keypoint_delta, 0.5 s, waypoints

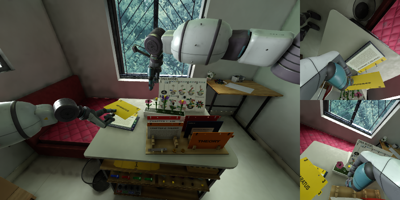R 11 256 563, -14 97 -20, 31 23 92, 0, tips 22 43 154, 24 73 155, 9 54 93. L -228 408 498, 56 14 82, -19 -94 29, 0, tips 20 -48 153, 25 -63 155, 9 -56 78. Base. Head 0 32. Camera 573, 0 53 85, 100 0 0

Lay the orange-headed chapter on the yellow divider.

R489599456540511547528502550t500500500i500500500m500500500 L514549473432553520431551515t511478492i504520492m500500500 E500501
